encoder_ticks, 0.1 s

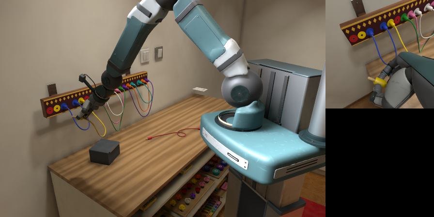R joints 46 34 112 -6 80, 506 -403 1110, 72 11 -69, -22 -90 -38, 3, tips 18 33 106, 18 58 108, 6 45 63. Torso joints 817. Base. Camera 535 530 1506, -36 -86 -37, -92 39 0
2568,2437,3328,1985,2958,3,18,33,106,18,58,108,6,45,63,817,0,0,2048

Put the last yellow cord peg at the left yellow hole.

2571,2461,3200,2149,3131,0,19,44,101,21,46,102,6,45,63,817,0,0,2048
